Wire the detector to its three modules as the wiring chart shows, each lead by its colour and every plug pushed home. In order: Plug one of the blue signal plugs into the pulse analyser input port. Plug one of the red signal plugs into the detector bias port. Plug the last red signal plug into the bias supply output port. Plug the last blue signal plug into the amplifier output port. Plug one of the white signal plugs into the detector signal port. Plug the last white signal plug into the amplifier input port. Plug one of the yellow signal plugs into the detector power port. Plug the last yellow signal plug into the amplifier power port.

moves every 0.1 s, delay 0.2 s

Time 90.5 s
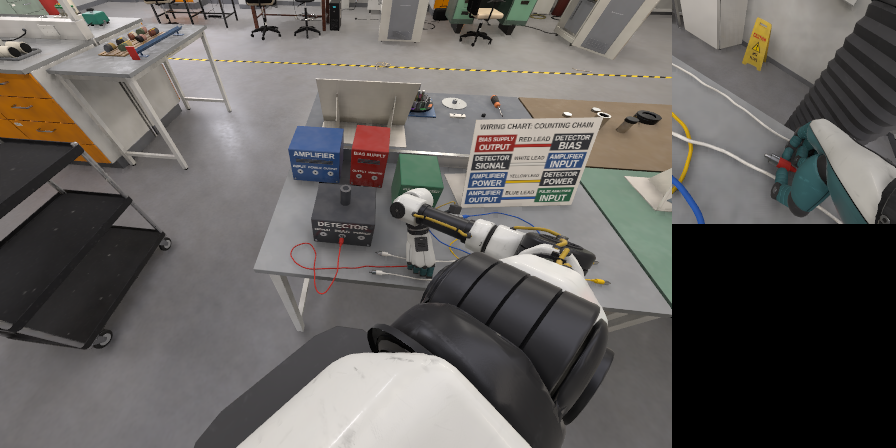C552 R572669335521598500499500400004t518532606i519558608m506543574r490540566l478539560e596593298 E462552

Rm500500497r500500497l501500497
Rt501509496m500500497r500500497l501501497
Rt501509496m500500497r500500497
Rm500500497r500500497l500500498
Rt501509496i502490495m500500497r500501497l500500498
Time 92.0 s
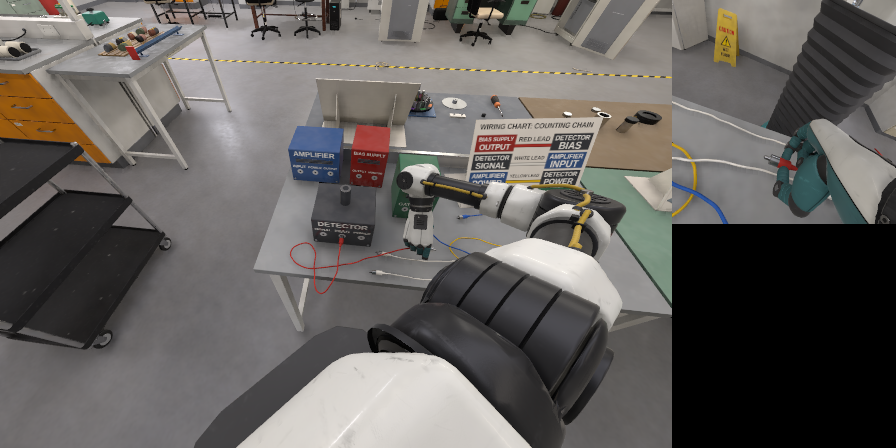C552 R569653343524597496472503404001t517534606i519556608m506545563r490543556l478542551e598576307 E462552

R491477516501519497500
R491477516500518497500
R491478516500518498500
R492480516500519498500
R492480516500519497500
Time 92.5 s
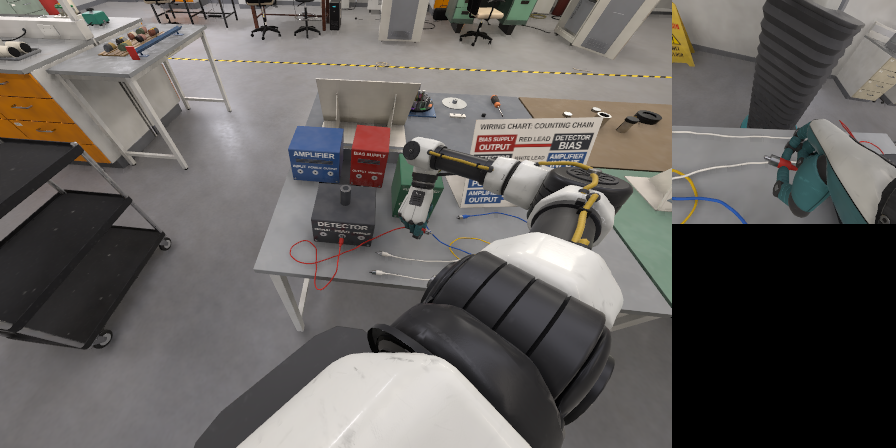C552 R565642351526596488443506418001t517534606i519556608m506545563r490543556l478542551e597569312 E462552

R492481516500519497500
R491482516500518497500
R491483516500519497500
R491484515499519497500
R492485514499518497500
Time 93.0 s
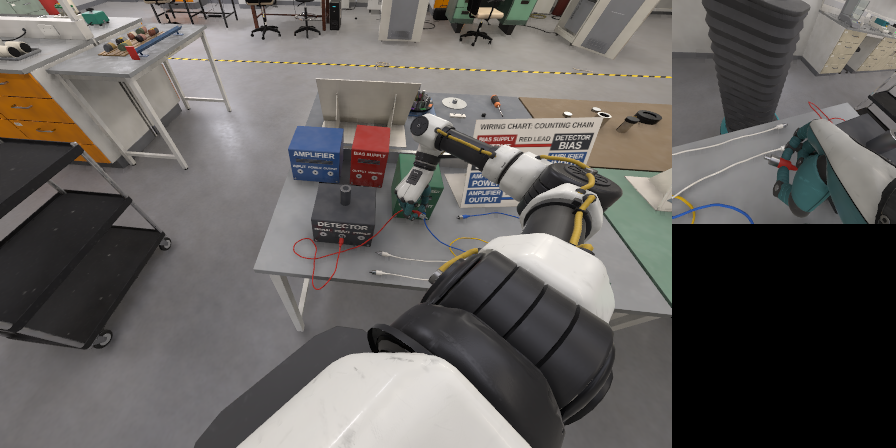C552 R561634358526595481422508438001t517534606i519556608m506545563r490543556l478542551e595570314 E462552

R493488512499515498500
R494491508500510499500
hold
hold
hold
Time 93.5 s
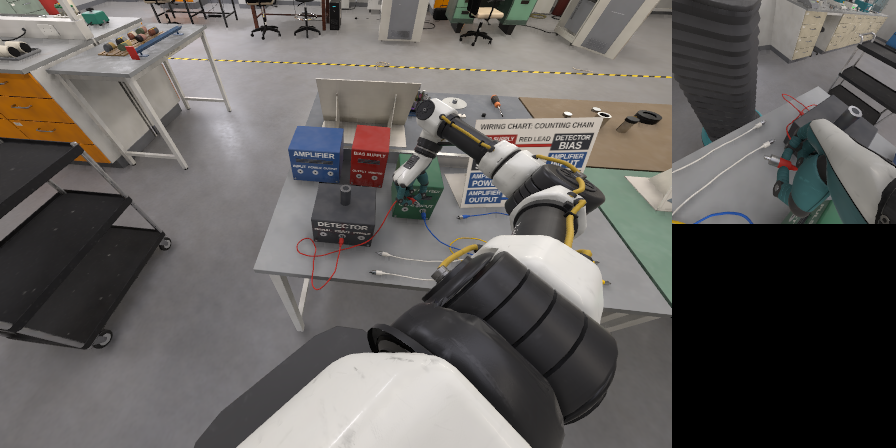C552 R557628365523593472408511462001t517534606i519556608m506545563r490543556l478542551e592572316 E462552

hold
hold
hold
R500498498
hold
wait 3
